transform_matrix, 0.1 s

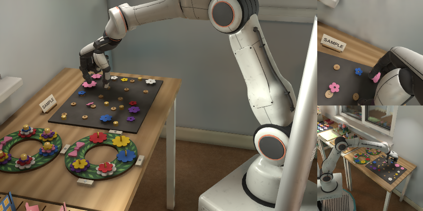R 757 124 67, -1 0 -100, 98 22 -1, 39, tips 22 25 176, 21 108 178, 8 62 105, -14 57 94, -31 55 85. Base. Camera -297 754 683, 64 -57 -52, -67 -74 -2
matrix: -0.216 0.976 -0.009 0.757 0.976 0.216 0.000 0.124 0.002 -0.008 -1.000 0.067; gripper: 0.039; thumb: 0.022 0.025 0.176; index: 0.021 0.108 0.178; middle: 0.008 0.062 0.105; ring: -0.014 0.057 0.094; little: -0.031 0.055 0.085
base: 0.000 0.000 0.000

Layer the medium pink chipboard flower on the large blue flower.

matrix: -0.213 0.977 0.002 0.803 0.977 0.213 0.000 0.097 -0.001 0.002 -1.000 0.064; ring: -0.014 0.058 0.094; little: -0.030 0.055 0.085
